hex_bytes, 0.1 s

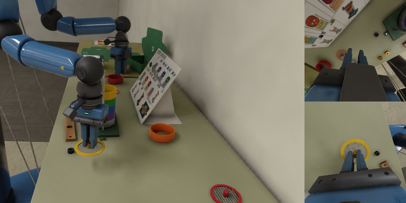R -149 420 650, 0 100 -1, -98 0 18, 14. L -123 354 1185, 0 100 0, -66 0 -75, 22. Base. Camera 513, 4 38 92, 100 -9 0

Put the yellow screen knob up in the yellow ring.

72E8977538017FF82CFFF800800800800800800C3A800800800
